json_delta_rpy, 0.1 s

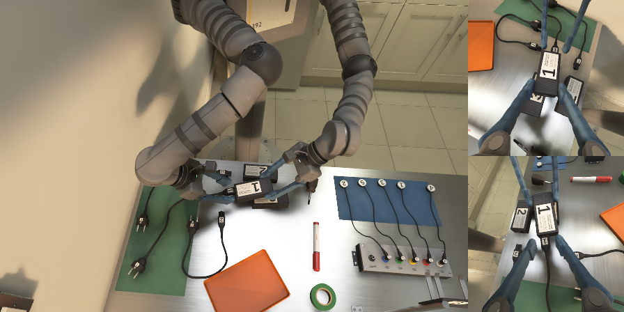R 512 -337 65, 15 64 -76, 97 -25 -2, 42. L 550 -218 70, -15 -61 -78, -97 22 1, 49. Camera 854 -462 814, -50 22 -84, 41 91 0

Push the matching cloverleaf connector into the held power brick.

{"right": {"position": {"x": -1.3, "y": -8.1, "z": 7.4}, "rotation": {"roll": -0.3, "pitch": -0.1, "yaw": 1.3}}, "left": {"grip": 0.31}}
